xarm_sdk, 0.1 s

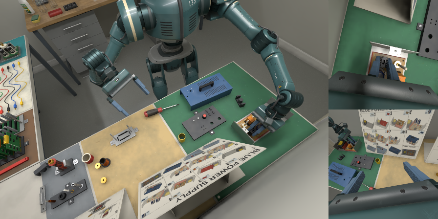R 432 -294 257, 63 43 -64, 57 -82 1, 110. L 632 165 44, 9 -38 -92, -98 -22 0, 19. Base. Camera 800 -251 747, -52 8 -85, 31 95 -9
right.set_servo_cartesian([432.0, -294.3, 257.3, 179.0, -50.0, 35.6])
right.set_gripper_position(850)
left.set_servo_cartesian([632.3, 165.2, 43.8, -179.9, -23.2, -77.4])
left.set_gripper_position(144)
base.move(0.0, 0.0, 0.0)

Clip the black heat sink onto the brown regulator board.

left.set_servo_cartesian([632.6, 166.1, 41.7, -179.8, -23.2, -77.4])
left.set_gripper_position(0)
base.move(-0.1, -0.1, 0.0)
